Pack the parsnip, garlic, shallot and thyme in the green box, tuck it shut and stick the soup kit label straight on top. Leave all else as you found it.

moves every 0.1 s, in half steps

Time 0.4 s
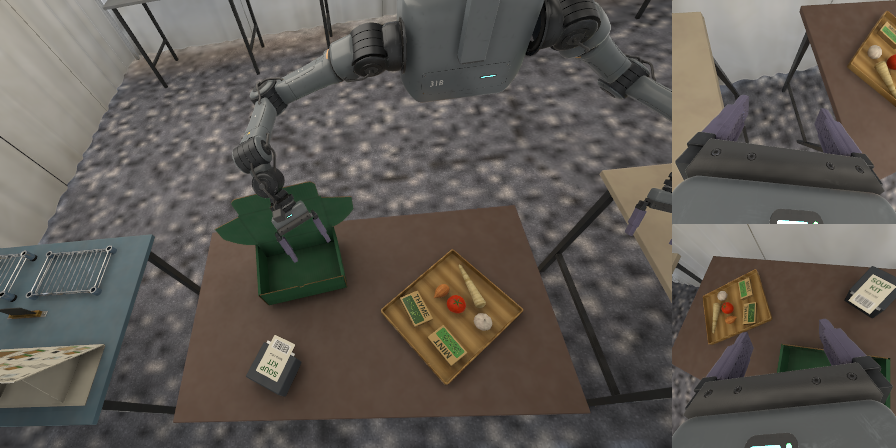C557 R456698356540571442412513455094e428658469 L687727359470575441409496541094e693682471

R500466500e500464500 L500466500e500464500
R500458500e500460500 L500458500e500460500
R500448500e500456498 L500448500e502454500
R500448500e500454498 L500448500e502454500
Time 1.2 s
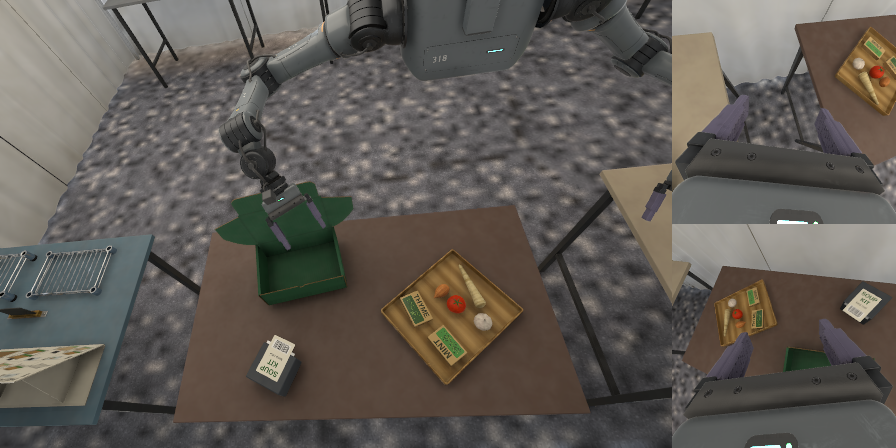C557 R456679356540571442412513455094e428640469 L687707359470575441409496541094e693664471

R500460500e500460500 L500460500e500460500
R500462500e500460500 L500462500e500460500
R500460500e500460500 L500460500e500460500
R500460500e500460500 L500460500e500460500
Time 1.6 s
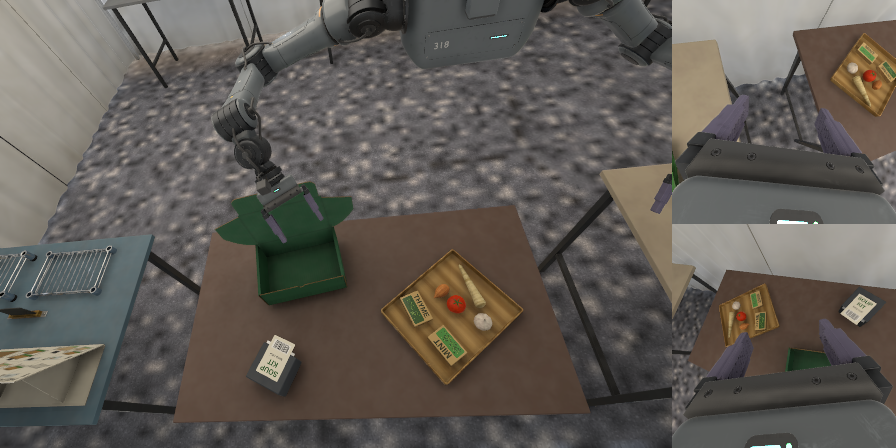C557 R456670356540571442412513455094e428631469 L687699359470575441409496541094e693655471

R500462500e500460500 L500462500e500460500
R500462500e500460500 L500462500e500460500
R500460500e500460500 L500460500e500460500
R500460500e500460500 L500460500e500460498
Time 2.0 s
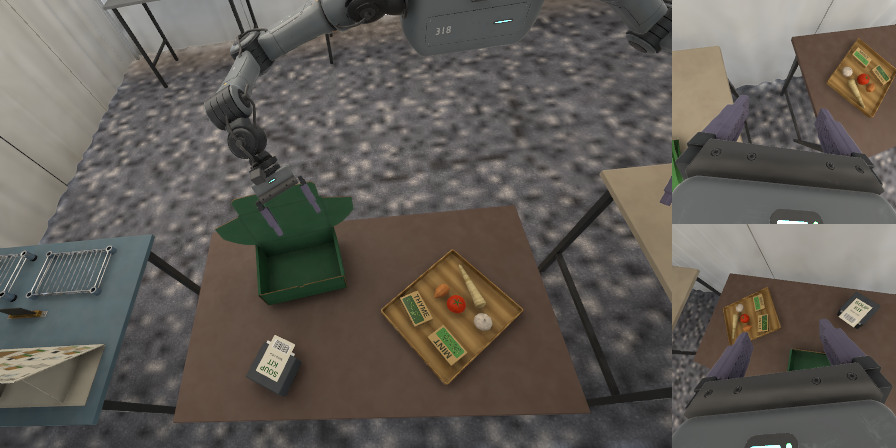C557 R456661356540571442412513455094e428622469 L687690359470575441409496541094e693646471

R500462500e500462500 L500462500e498462500
R500470500e502464500 L500470500e496464500
R500480500e502470502 L500480500e496472500
R500490500 L500490500
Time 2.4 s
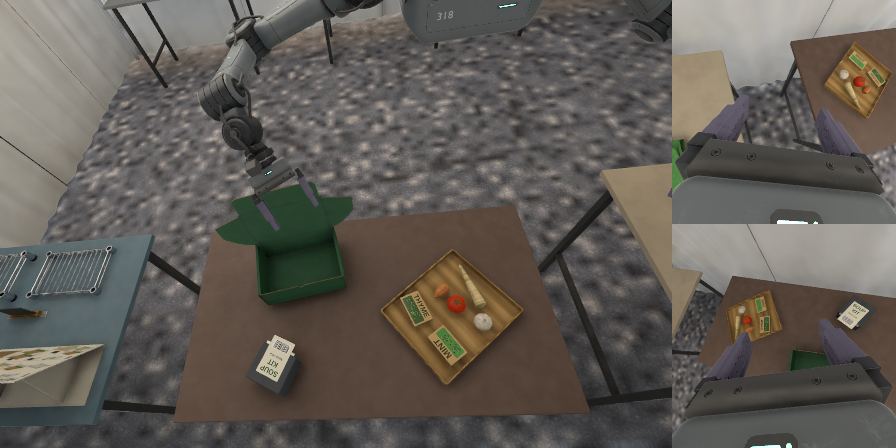C557 R456655355540571442412513455094e428614469 L687684359470575441409496541094e693639471

L500498500
hold
hold
hold
R500500500
